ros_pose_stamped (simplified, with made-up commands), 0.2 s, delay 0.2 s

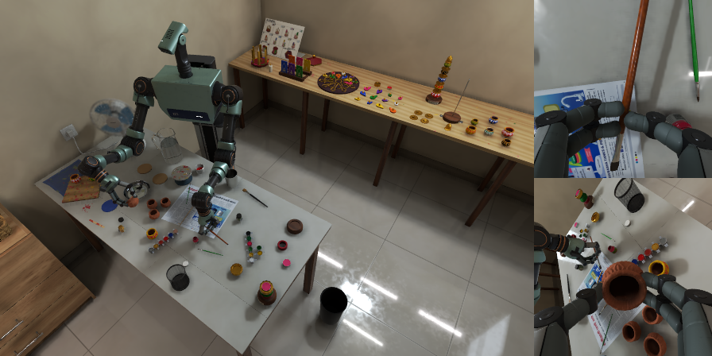R 605 -135 239, 14 73 -67, 50 -64 -58, 37, tips 0 -27 146, 12 28 146, -12 27 146. L 570 215 33, 1 0 -100, 93 -37 1, 1, tips 0 10 128, 12 -7 130, -12 -9 129. Base. Camera 1398 754 1377, -67 -18 -72, -22 97 -3
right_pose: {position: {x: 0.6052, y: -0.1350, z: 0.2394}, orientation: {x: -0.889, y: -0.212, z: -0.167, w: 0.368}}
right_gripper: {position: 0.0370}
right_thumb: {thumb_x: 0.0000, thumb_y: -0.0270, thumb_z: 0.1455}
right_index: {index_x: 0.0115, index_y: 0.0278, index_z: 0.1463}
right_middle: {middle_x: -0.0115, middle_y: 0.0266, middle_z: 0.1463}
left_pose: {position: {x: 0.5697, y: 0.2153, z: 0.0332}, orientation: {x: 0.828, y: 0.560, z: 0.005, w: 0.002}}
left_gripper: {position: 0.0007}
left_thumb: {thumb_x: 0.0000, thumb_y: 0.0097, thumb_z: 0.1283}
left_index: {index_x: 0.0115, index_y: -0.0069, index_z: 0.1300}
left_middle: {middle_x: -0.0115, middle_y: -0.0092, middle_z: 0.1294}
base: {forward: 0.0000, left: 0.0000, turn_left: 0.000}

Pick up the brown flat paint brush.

right_pose: {position: {x: 0.6049, y: -0.1353, z: 0.2396}, orientation: {x: -0.890, y: -0.212, z: -0.167, w: 0.368}}
right_gripper: {position: 0.0221}
right_thumb: {thumb_x: 0.0000, thumb_y: -0.0132, thumb_z: 0.1416}
right_index: {index_x: 0.0115, index_y: 0.0131, index_z: 0.1415}
right_middle: {middle_x: -0.0115, middle_y: 0.0170, middle_z: 0.1441}
left_pose: {position: {x: 0.5962, y: 0.2069, z: 0.0762}, orientation: {x: 0.878, y: 0.471, z: 0.074, w: 0.042}}
left_gripper: {position: 0.0000}
left_thumb: {thumb_x: 0.0000, thumb_y: -0.0062, thumb_z: 0.1172}
left_index: {index_x: 0.0115, index_y: 0.0081, index_z: 0.1209}
left_middle: {middle_x: -0.0115, middle_y: 0.0038, middle_z: 0.1214}
base: {forward: 0.0000, left: -0.0001, turn_left: 0.000}
